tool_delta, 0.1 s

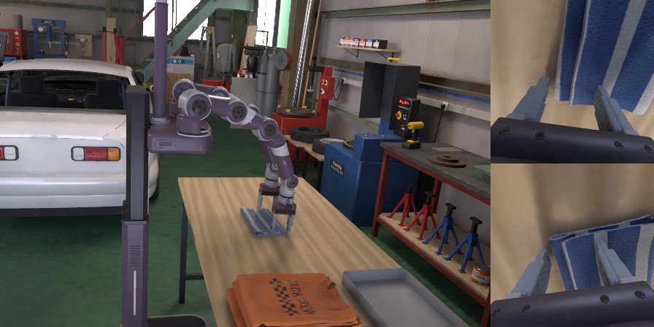R 215 809 1874, -8 100 -1, -97 -9 -24, 66. L 162 807 2097, -9 100 -3, -97 -9 -24, 66. Base. Camera 1654, 2 27 96, 100 -7 0

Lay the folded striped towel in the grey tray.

R501499502500500500500 L500500503500500500500 B500500500
